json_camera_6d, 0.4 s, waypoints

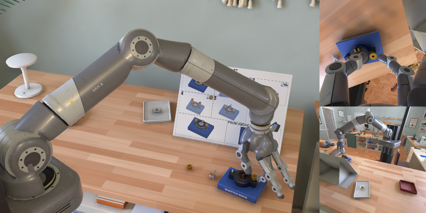R 309 216 1373, 3 84 54, 62 40 -67, 25, tips 0 -25 175, 30 124 158, 0 23 178, -30 124 157. Base. Camera 1013, -3 -84 -54
{"arm": {"position": [0.309, 0.216, 1.373], "rotation": [0.780, -0.359, 0.513, 0.625, 0.402, -0.669], "gripper": 0.025, "thumb": [0.000, -0.025, 0.175], "index": [0.030, 0.124, 0.158], "middle": [0.000, 0.023, 0.178], "ring": [-0.030, 0.124, 0.157]}, "base": [0.000, 0.000, 0.000]}

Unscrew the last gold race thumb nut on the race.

{"arm": {"position": [0.309, 0.218, 1.372], "rotation": [0.986, 0.058, -0.155, -0.162, 0.536, -0.829], "gripper": 0.026, "thumb": [0.000, -0.025, 0.175], "index": [0.030, 0.124, 0.158], "middle": [0.000, 0.023, 0.178], "ring": [-0.030, 0.123, 0.157]}, "base": [0.000, 0.000, 0.000]}
